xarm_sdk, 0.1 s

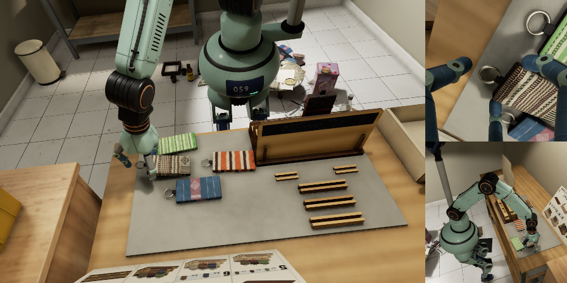R 423 -346 53, 0 -19 -98, 1 98 -19, 69, tips 0 -41 147, 38 21 147, -38 21 147. Base. Camera 845 -143 612, -65 -1 -76, 9 99 -8
arm.set_servo_cartesian([422.8, -345.5, 53.3, -169.2, 0.0, 179.7])
arm.set_gripper_position(413)
arm.move_thumb(0.0, -40.6, 146.6)
arm.move_index(38.2, 21.0, 146.7)
arm.move_middle(-37.9, 20.7, 146.6)
base.move(0.0, 0.0, 0.0)

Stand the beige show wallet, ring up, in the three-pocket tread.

arm.set_servo_cartesian([423.0, -335.3, 71.5, -177.9, -0.1, 179.9])
arm.set_gripper_position(404)
arm.move_thumb(0.0, -41.6, 146.8)
arm.move_index(34.7, 22.4, 146.7)
arm.move_middle(-35.3, 22.3, 146.5)
base.move(-0.1, 0.1, 0.0)
